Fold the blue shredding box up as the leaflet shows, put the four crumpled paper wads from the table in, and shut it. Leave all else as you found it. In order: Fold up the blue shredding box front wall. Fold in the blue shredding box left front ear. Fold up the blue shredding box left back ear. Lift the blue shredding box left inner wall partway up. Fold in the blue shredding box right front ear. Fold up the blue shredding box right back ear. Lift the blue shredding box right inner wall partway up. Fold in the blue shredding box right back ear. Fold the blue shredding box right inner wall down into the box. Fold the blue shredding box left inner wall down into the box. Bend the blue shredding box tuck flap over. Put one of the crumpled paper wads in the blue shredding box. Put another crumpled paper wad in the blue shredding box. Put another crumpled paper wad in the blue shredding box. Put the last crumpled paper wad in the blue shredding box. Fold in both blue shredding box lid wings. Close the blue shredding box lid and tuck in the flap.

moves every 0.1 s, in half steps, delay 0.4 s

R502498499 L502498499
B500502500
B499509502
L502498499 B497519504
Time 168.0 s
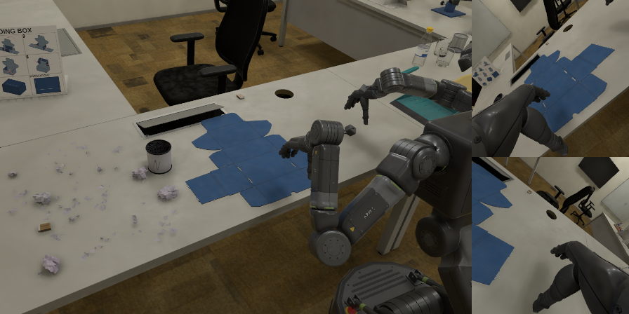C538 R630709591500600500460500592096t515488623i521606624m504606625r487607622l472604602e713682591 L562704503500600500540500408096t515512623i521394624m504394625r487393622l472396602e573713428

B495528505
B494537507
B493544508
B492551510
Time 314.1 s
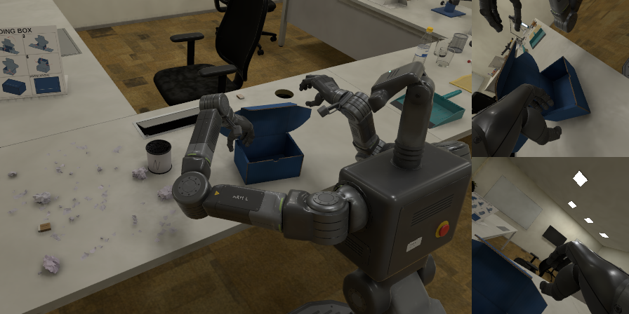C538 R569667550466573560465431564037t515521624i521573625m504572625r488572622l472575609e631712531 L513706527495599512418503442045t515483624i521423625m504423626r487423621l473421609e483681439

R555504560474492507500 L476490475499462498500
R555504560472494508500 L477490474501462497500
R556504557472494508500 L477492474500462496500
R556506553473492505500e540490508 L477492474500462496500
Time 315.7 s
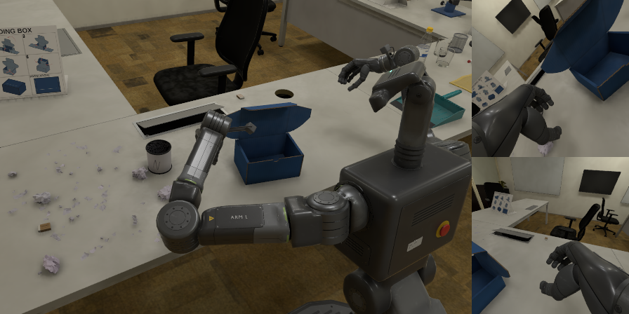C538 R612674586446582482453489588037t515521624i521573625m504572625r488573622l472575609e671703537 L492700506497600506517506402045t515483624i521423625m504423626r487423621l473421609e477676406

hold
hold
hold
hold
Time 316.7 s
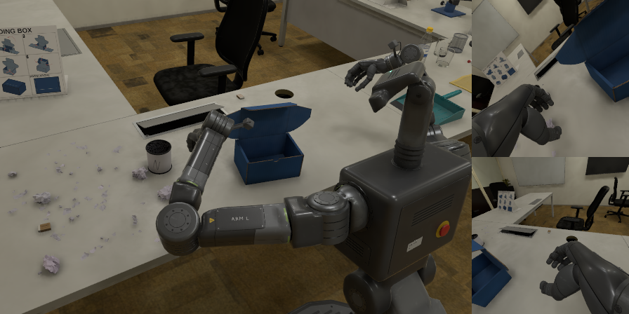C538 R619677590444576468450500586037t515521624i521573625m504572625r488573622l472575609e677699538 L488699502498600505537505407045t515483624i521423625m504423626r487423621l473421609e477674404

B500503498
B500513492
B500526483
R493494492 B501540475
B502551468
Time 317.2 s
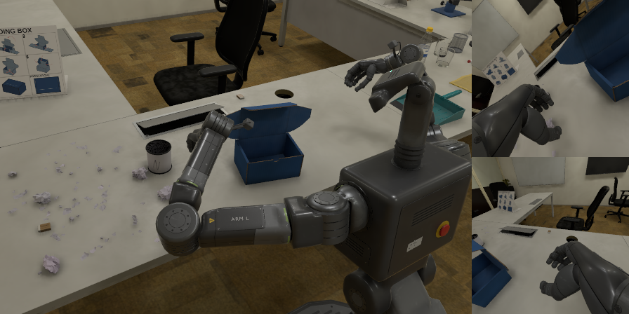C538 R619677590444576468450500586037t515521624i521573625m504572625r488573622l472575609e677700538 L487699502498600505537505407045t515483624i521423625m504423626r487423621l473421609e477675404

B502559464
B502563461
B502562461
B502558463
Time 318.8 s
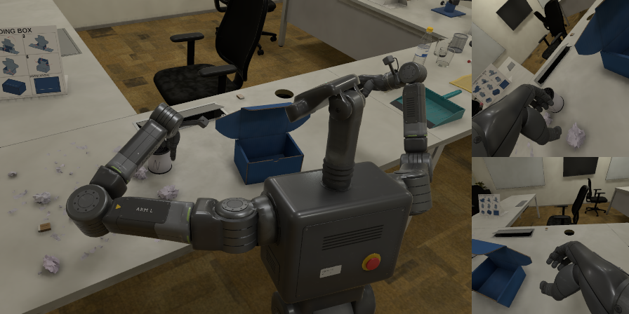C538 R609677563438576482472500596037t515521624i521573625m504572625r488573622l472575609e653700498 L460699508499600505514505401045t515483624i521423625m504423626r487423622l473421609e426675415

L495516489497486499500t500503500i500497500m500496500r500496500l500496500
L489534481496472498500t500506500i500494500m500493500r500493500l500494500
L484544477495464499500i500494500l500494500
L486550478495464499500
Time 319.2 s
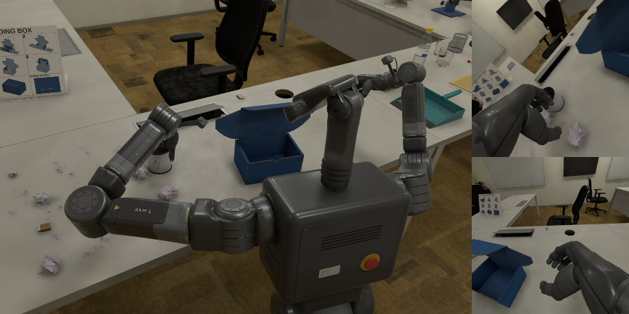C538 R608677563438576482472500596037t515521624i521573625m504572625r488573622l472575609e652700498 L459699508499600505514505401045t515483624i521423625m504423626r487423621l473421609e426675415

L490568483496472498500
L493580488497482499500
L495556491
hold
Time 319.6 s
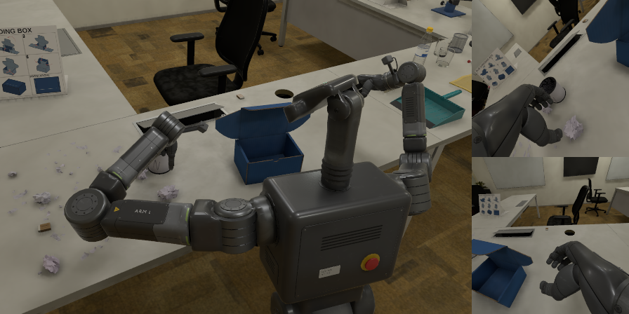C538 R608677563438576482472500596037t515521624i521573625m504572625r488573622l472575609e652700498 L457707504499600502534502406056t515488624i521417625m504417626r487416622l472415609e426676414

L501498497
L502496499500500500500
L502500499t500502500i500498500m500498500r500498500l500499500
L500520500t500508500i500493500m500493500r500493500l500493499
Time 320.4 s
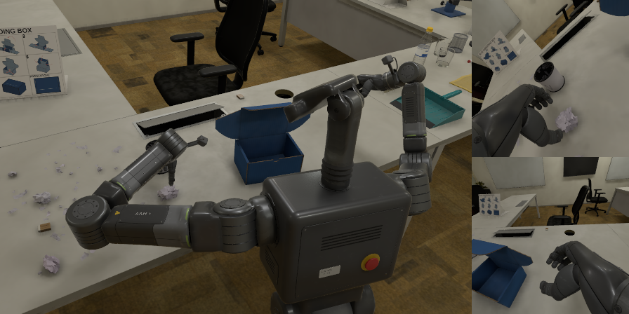C538 R608677563438576482472500596037t515521624i521573625m504572625r488573622l472575609e652700498 L456720502500600500544500410060t515490624i521416625m504416626r487415622l472413609e426680412

L501534497
L502520499
Lm500499500
hold
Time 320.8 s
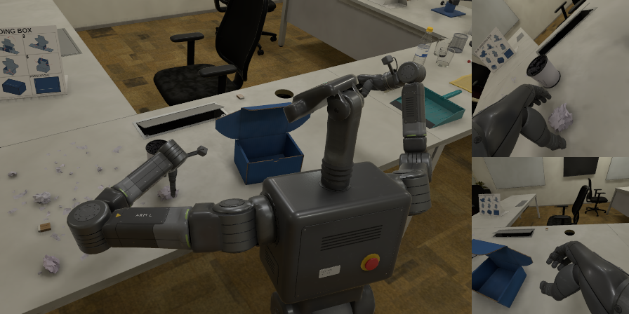C538 R608677563438576482472500596037t515521624i521573625m504572625r488573622l472575609e652700498 L456730502500600500544500410087t515504624i521402625m504403626r487402622l473404607e426683411

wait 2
L501512497t500497500i500503500m500502500r501503500l499504502e501500502
L501524497t500492500i500508500m500508500r501508500l499509503e501502502
L499522498t500488500i500511500m500511500r500512500l500513502
L499512498t500489500i500511500m500511500r500512500l500511501
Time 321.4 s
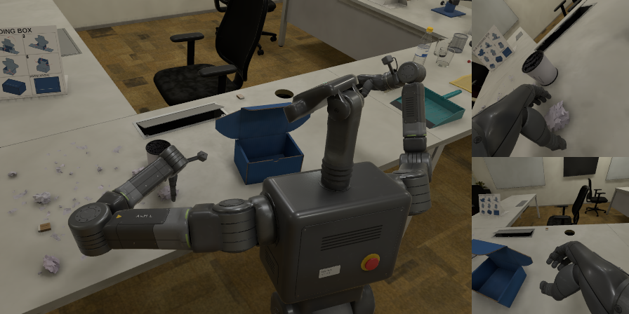C538 R608677563438576482472500596037t515521624i521573625m504572625r488573622l472575609e652700498 L456734502500600500544500410088t515505624i521402625m504402626r487402622l473405607e427684411

Lt500489500i500511500m500512500r500512500l500510499
L502500499t500489500i500511500m500512500r500512500l500510500
Lt500490500i500512500m500512500r500512500l500511500
Lt500490500i500512500m500513500r500512500l500511500
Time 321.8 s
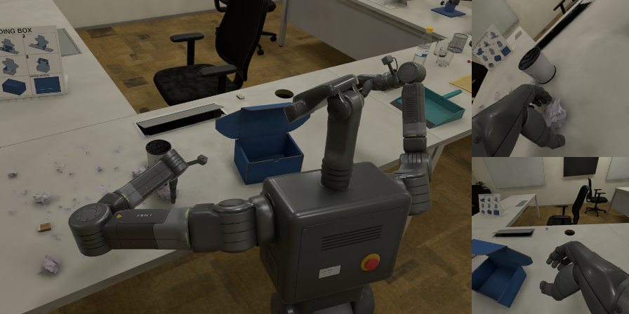C538 R608677563438576482472500596037t515521624i521573625m504572625r488573622l472575609e652700498 L456738502500600500544500410073t515497625i521409626m504409626r488409622l473414610e427685411

Lt500490500i500513500m500513500r500512500l500505500
Lt500490500i500506500m500506500r500505500l500504500
Lt500490500i500506500m500506500r500505500
Lt501497499i500504499m500503499r500507500l500506500
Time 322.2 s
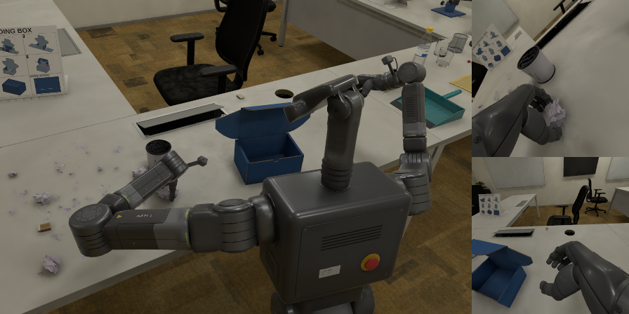C538 R608677563438576482472500596037t515521624i521573625m504572625r488573622l472575609e652700498 L456739502500600500544500410045t515484625i521424626m504424626r488425622l473428609e427685411

Lt501493498i500508499m500506499r500509500l500507500
Lt501490497i499509498m500506498r500507500l500507500
hold
Lm500503499r500503499
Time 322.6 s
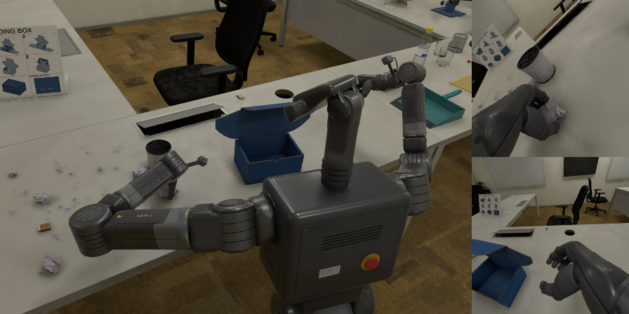C538 R608677563438576482472500596037t515521624i521573625m504572625r488573622l472575609e652700498 L456739502500600500544500410023t515472625i521435626m504435626r488435622l473435609e427685411

Lt500496499m500502500r500504499l500502500
Lt499498500i501502500
Lt499500500i501501500
Lr500503500l500501500
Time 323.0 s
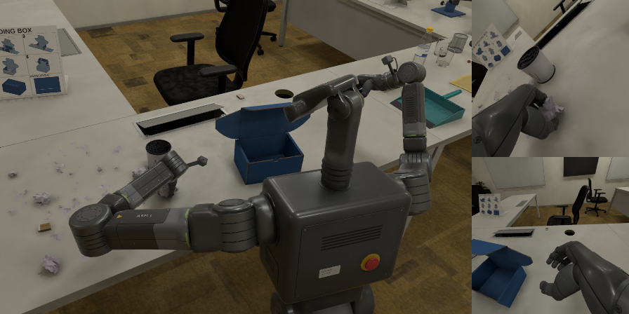C538 R608677563438576482472500596037t515521624i521573625m504572625r488573622l472575609e652700498 L456739502500600500544500410010t516467623i520443625m504441624r487443622l472442609e427685411

Li500501500m500501500l500501500
L499496498t499499500
L499486498t499500500
L499470498l500501500
L502440499
L501416497t499499500
L501396497
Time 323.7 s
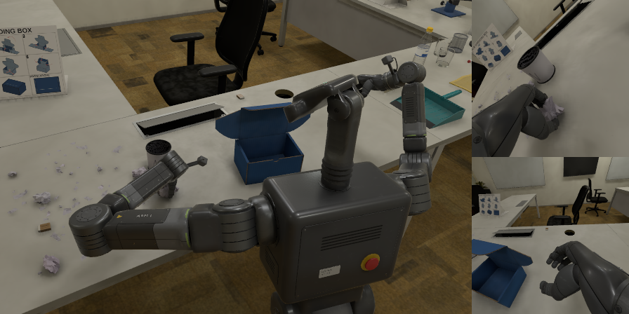C538 R608677563438576482472500596037t515521624i521573625m504572625r488573622l472575609e652700498 L456739502500600500544500410010t516468624i521443625m504443625r487446622l472445609e427685411

L499394498
L502430499m500500501
hold
Lr501502499
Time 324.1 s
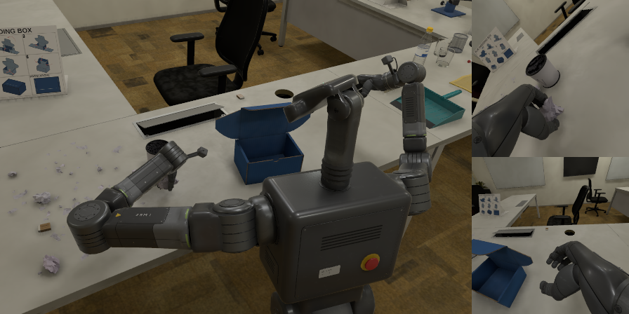C538 R608677563438576482472500596037t515521624i521573625m504572625r488573622l472575609e652700498 L456728502500600500544500410011t516470624i521443625m504443625r487447622l472446609e426682411

L499500498
Ll501501500
hold
L523494507503500501500
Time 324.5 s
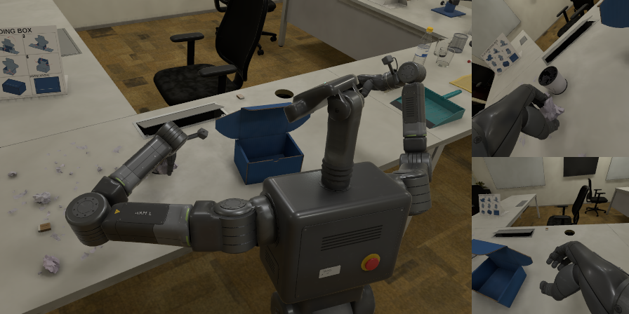C538 R608677563438576482472500596037t515521624i521573625m504572625r488573622l472575609e652700498 L456713502500600500544500410011t516470624i521443625m504443625r487447622l472446609e426678413

L565486522507504503500e510504550
L599480531510508505500
L609476537513508506500
L608478535512508504500
L607478533511508503500
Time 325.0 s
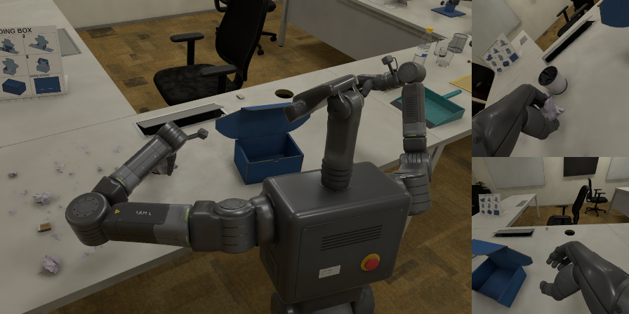C538 R608677563438576482472500596037t515521624i521573625m504572625r488573622l472575609e652700498 L457713503500600500544500410011t516470624i521444625m504443626r488447622l473447610e426679414

L607480533512508504500e548504595
L605482534512508504500e554500593
L606484536511508503500e563500593
L606488536509506504500e573504589
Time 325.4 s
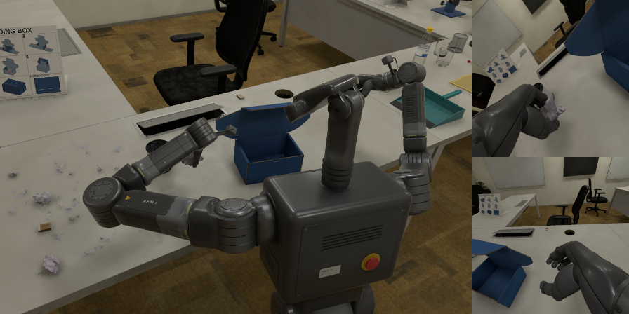C538 R608677563438576482472500596037t515521624i521573625m504572625r488573622l472575609e652699498 L478709511497600509539509408011t516470624i521444625m504443626r488447622l473447609e432681432

L606492536509504504500e580502582
L605498534508504502500e582502574
L605502534508504502500e585502567
L606504536508504502500e591500562
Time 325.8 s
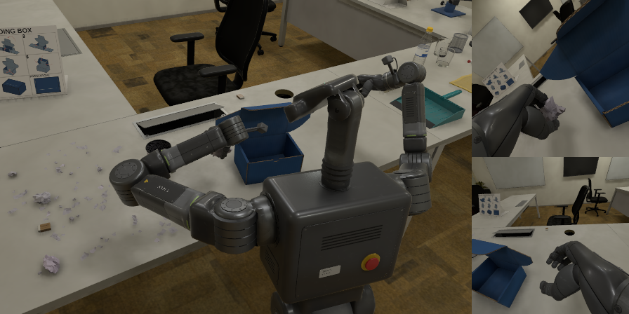C538 R608677563438576482472500596037t515521624i521573625m504572625r488573622l472575609e652700498 L501706519495598517533518407011t516470624i521444625m504443626r488447622l473447609e443682452

L604502537508502502500e594498555
L606502536507502500500e599498547
L598508539e593500537
L587518543499504498500e587502527
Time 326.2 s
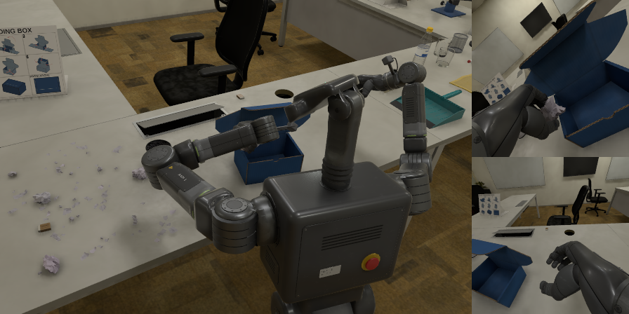C538 R608677563438576482472500596037t515521624i521573625m504572625r488573622l472575609e652700498 L523705527493597523530524408011t516470624i521444625m504443626r488447622l473447609e461682468

L560538548488504496500
L521558550477502493500
L494572541470500490500e515504502
L486576527471500492500e502488503
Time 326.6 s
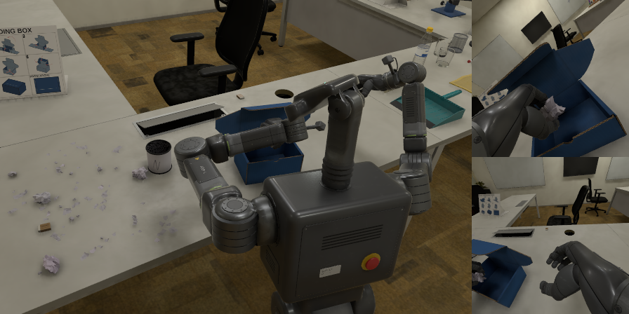C538 R608677563438576482472500596037t515521624i521573625m504572625r488573622l472575609e652699498 L545706535492596527528528408011t516470624i521444625m504443626r488447622l473447609e481682478

L489570513479500492500e501492502
L494566506485500495500e506512499
L497556502492500495500e507524496
L499552498496500498500e504528495
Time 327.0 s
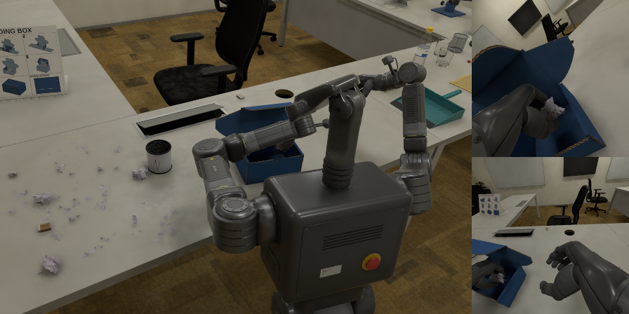C538 R608677563438576482472500596037t515521624i521573625m504572625r488573622l472575609e652699498 L553718545496599512528513405011t516470624i521444625m504443626r488447622l473447609e491684480

L496534498
L498516497
hold
hold
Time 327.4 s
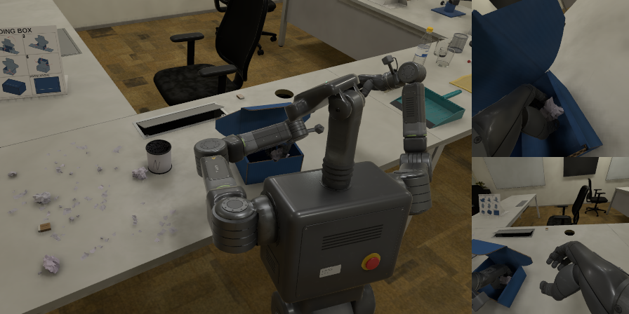C538 R608677563438576482472500596037t515521624i521573625m504572625r488573622l472575609e652699498 L552732547500600500528500404011t516470624i521444625m504443626r488447622l473447609e491685480

L499496498
hold
hold
L496496498
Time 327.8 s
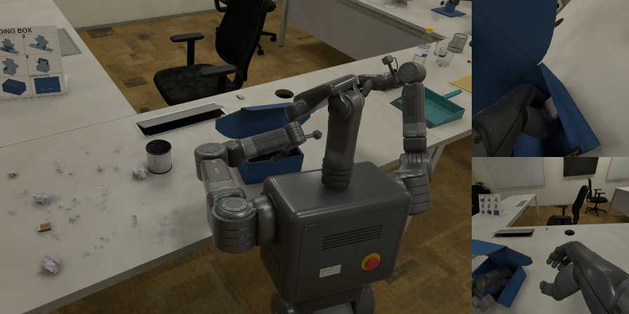C538 R608677563438576482472500596037t515521624i521573625m504572625r488573622l472575609e652700498 L552737547500600500528500404011t516470624i521444625m504443626r488447622l473447609e492687480

hold
L497496499
L499496498
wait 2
L499496498t499504500i500494501m500494500r499494501l498492501
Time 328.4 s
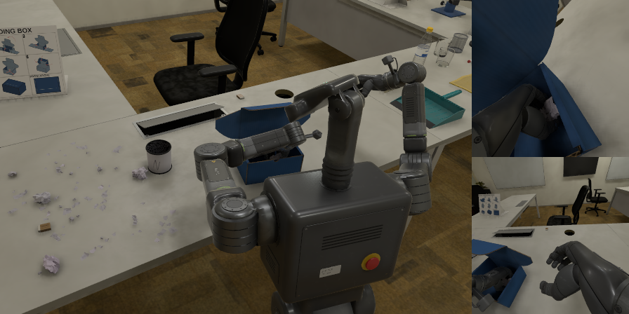C538 R608677563438576482472500596037t515521624i521573625m504572625r488573622l472575609e652700498 L552737547500600500528500404011t516470624i521444625m504443626r488447622l473447609e491687480

L499494498t499513501i500482502m500482501r499485501l497483502
L499494498t499519500i500479501m500478500r500475500l499474501
L499494498i500480500m500485500r501481499
L498494497i500489499m500489499r501489499l501488499
L498486497r500492499l502492498
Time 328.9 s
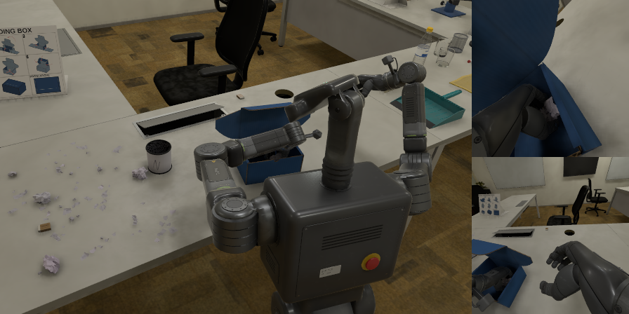C538 R608677563438576482472500596037t515521624i521573625m504572625r488573622l472575609e652700498 L552737547500600500528500404013t516470624i521442625m504442625r487446622l472445610e491687480

L498454497505500501500
L501418495511500503500
L504400484519500505500e492452507
L504400472529500508500r500499500e489450505
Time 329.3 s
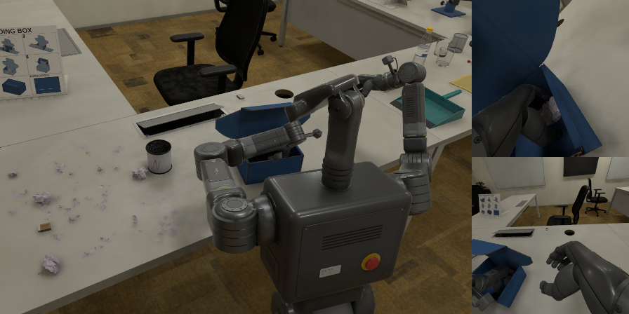C538 R608677563438576482472500596037t515521624i521573625m504572625r488573622l472575609e652700498 L552736547500600500528500404054t515488624i521418626m504421626r488422622l471420611e491687480

L499408456532500511500
L487424445530498510500
L452452445518496506500
L417476452505494501500e423492477
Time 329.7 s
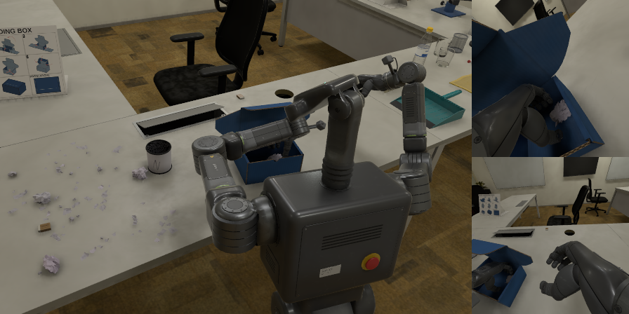C538 R608677563438576482472500596037t515521624i521573625m504572625r488573622l472575609e652700498 L552722546498600508528508404058t515490624i521417626m504417625r487417621l473415609e490681481

L398490459496492498500e409496466
L393494459493492497500e410498459
L396494460493492497500e412502451
L396494460492492498500e413502445
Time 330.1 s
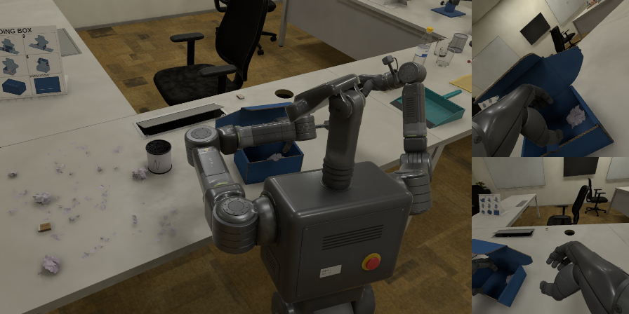C538 R608677563438576482472500596037t515521624i521573625m504572625r488573622l472575609e652699498 L549706537492596527528529408058t515490624i521417626m504417625r487416621l473414609e483674480

L394494461492492498500e416500439
L395496466491492496500e419500432
L391496475492490495500e426498428
L392496484493488497500e434496430
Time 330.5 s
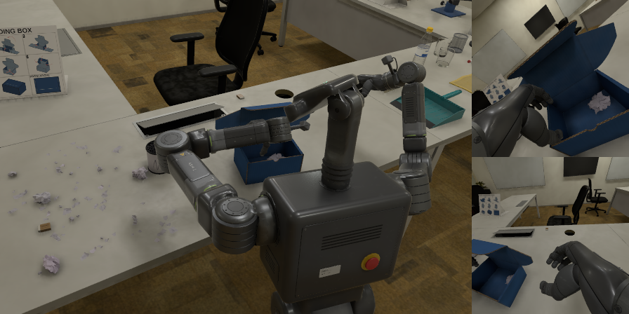C538 R608677563438576482472500596037t515521624i521573625m504572625r488573622l472575609e652700498 L527705528492597524534526409058t515490624i521417626m504417625r487416621l473414609e463674471

L388498493493488497500e444496431
L389496502493486497500
L388496505492484495500
L388498508492484495500
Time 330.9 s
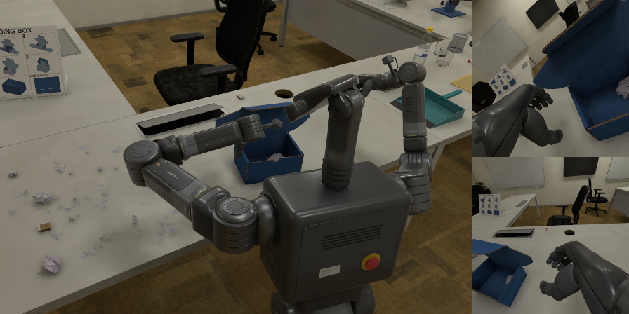C538 R608677563438576482472500596037t515521624i521573625m504572625r488573622l472575609e652699498 L505704522494598519540520410058t515490624i521417626m504417625r487416621l473414609e446673457

L389498509493484497500
L390498508493486497500e480492459
L390498508493486497500e484490465
L389496506493484497500e487492471
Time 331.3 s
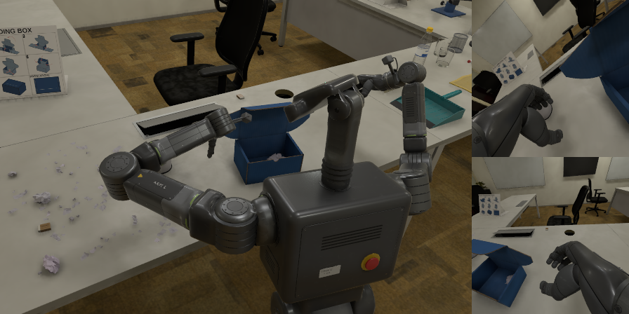C538 R608677563438576482472500596037t515521624i521573625m504572625r488573622l472575609e652699498 L482704521495599513549514414058t515490624i521417626m504417625r487416621l473414609e436673443

L390498508493484497500e490496480
L390500508493484497500e494496487
L395512508493484497500
L407526505495486496500
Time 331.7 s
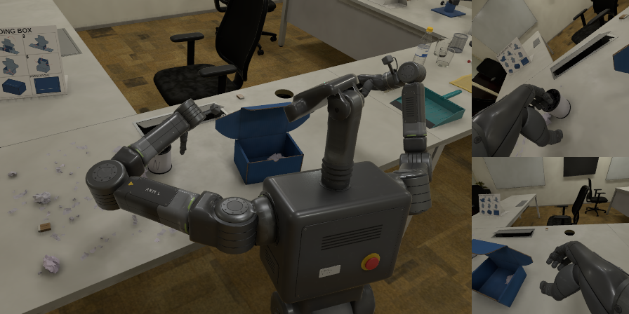C538 R608677563438576482472500596037t515521624i521573625m504572625r488573622l472575609e652699498 L458704524497600507558508419058t515490624i521417626m504417625r487416621l473414609e431672434

L445564503
L479586501
L499564498
hold
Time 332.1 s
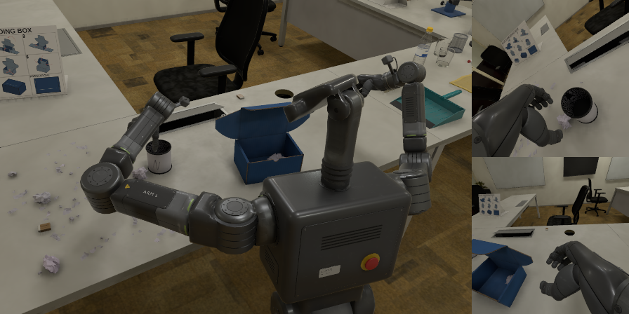C538 R608677563438576482472500596037t515521624i521573625m504572625r488573622l472575609e652699498 L435705525499600501568502426058t515490624i521417626m504417625r487416621l473414609e430671431

L503498498
hold
hold
hold
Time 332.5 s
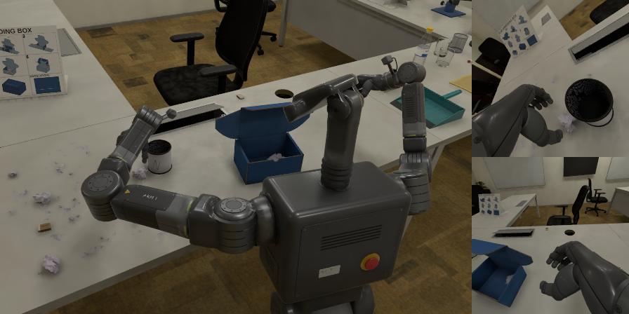C538 R608677563438577482472500596037t515521624i521573625m504572625r488573622l472575609e652700498 L428720526501600500570499428058t515490624i521417626m504417625r487416621l473414609e430676430

L502498499
hold
hold
L502498499
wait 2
L501520497t500506500i500494500m500495500r500495500l500497500
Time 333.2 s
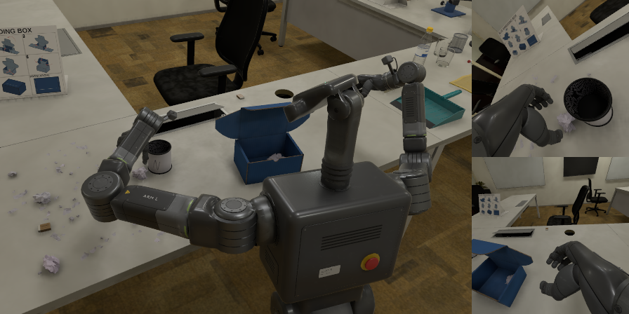C538 R608677563438576482472500596037t515521624i521573625m504572625r488573622l472575609e652699498 L429720526500600500570500428058t515490624i521417626m504417625r487416621l473414609e430676430

L501542497t500511500i500489500m500489500r500489500l500493499
L501550497t500514500i500486500m500486500r500487500l500490497e501512502
L500542500r500490500l500491496
L499538498
L501534497
L501520497
